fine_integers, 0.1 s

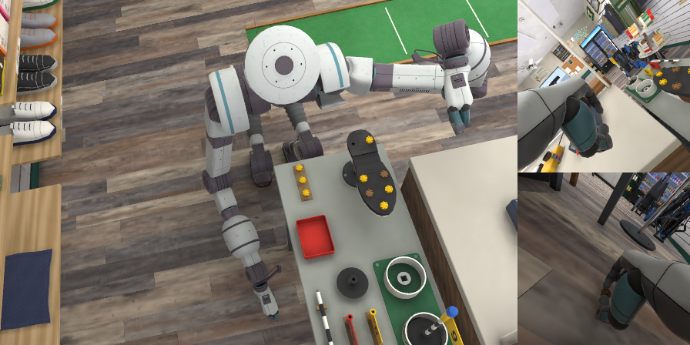R 745 -231 21, 4 0 -100, 100 0 4, 8, tips 24 37 133, 27 75 135, 9 55 82. L 621 414 1055, 37 10 -92, -91 23 -34, 13, tips 24 -35 133, 26 -82 135, 9 -54 93. Base. Camera 1260 -233 2255, -48 5 -88, 25 97 -8
74489,-23145,2088,22023,22033,480,797,2433,3651,13305,2655,7502,13519,873,5474,8242,62109,41416,105455,-17330,21570,-2209,1293,2389,-3478,13345,2572,-8181,13516,880,-5440,9253,0,0,0

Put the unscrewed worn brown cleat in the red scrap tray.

74588,-23135,2888,22026,22039,476,396,2461,3874,13234,2684,7229,13374,874,5498,8238,62110,41418,105453,-17331,21569,-2207,1329,2387,-3476,13317,2571,-8117,13512,880,-5441,9265,4,-3,-2
